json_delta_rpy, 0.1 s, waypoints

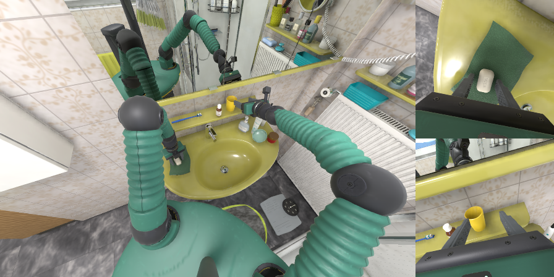R 715 112 307, 67 59 -46, 66 -75 0, 73. L 369 363 28, 0 0 -100, 86 -51 0, 54. Camera 100 31 795, 53 25 -81, 43 -91 0

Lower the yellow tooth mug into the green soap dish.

{"right": {"position": {"x": -16.2, "y": 29.7, "z": -2.0}, "rotation": {"roll": -1.7, "pitch": 2.0, "yaw": 0.0}}, "left": {"position": {"x": 0.1, "y": -0.1, "z": 30.0}}}
